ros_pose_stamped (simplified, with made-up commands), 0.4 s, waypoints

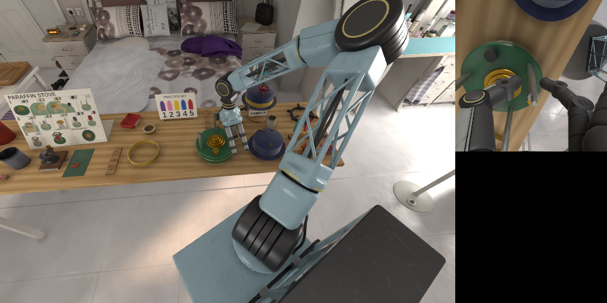R 537 -226 152, -7 1 -100, -98 21 7, 30, tips 0 -28 176, 30 124 157, 0 25 178, -30 124 157. Base. Camera 2 160 871, 50 -35 -79, -57 -82 0
pose: {position: {x: 0.5372, y: -0.2255, z: 0.1518}, orientation: {x: 0.629, y: -0.777, z: -0.028, w: 0.024}}
gripper: {position: 0.0300}
thumb: {thumb_x: 0.0000, thumb_y: -0.0282, thumb_z: 0.1755}
index: {index_x: 0.0303, index_y: 0.1245, index_z: 0.1573}
middle: {middle_x: 0.0000, middle_y: 0.0251, middle_z: 0.1776}
ring: {ring_x: -0.0303, ring_y: 0.1245, ring_z: 0.1570}
base: {forward: 0.0000, left: 0.0000, turn_left: 0.000}

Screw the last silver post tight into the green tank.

pose: {position: {x: 0.5372, y: -0.2255, z: 0.1518}, orientation: {x: 0.625, y: -0.779, z: -0.028, w: 0.024}}
gripper: {position: 0.0242}
thumb: {thumb_x: 0.0000, thumb_y: -0.0242, thumb_z: 0.1755}
index: {index_x: 0.0303, index_y: 0.1242, index_z: 0.1576}
middle: {middle_x: 0.0000, middle_y: 0.0211, middle_z: 0.1776}
ring: {ring_x: -0.0303, ring_y: 0.1239, ring_z: 0.1577}
base: {forward: 0.0000, left: 0.0000, turn_left: -0.001}
